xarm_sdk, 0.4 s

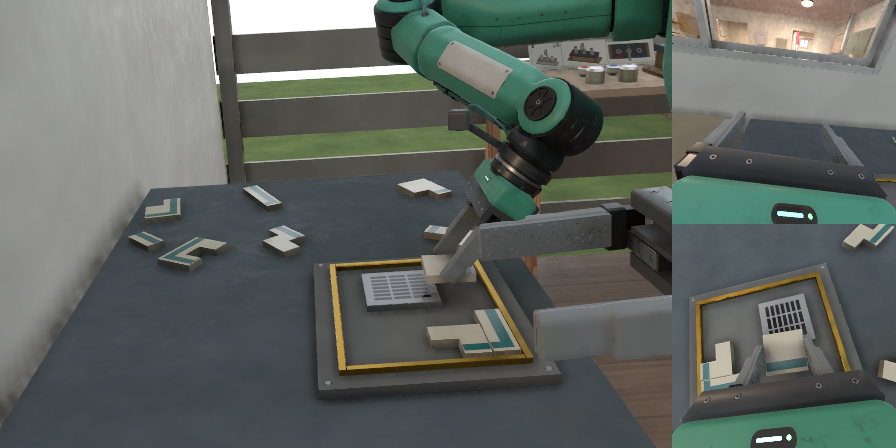R 442 14 58, 59 1 -81, 2 -100 0, 58. L 460 475 256, 100 4 -7, 4 -100 -7, 110. Base. Camera 539 797 414, 4 -93 -36, -100 -3 -5
right.set_servo_cartesian([442.4, 14.1, 58.4, 179.9, -36.2, 1.3])
right.set_gripper_position(446)
left.set_servo_cartesian([460.2, 474.9, 255.6, -135.9, -84.3, -41.8])
left.set_gripper_position(850)
base.move(0.0, 0.0, 0.0)

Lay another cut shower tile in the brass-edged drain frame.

right.set_servo_cartesian([423.4, 17.7, 46.1, 180.0, -35.9, 4.4])
right.set_gripper_position(360)
left.set_servo_cartesian([460.3, 475.1, 255.8, -135.1, -84.3, -42.6])
base.move(0.0, 0.2, 0.0)
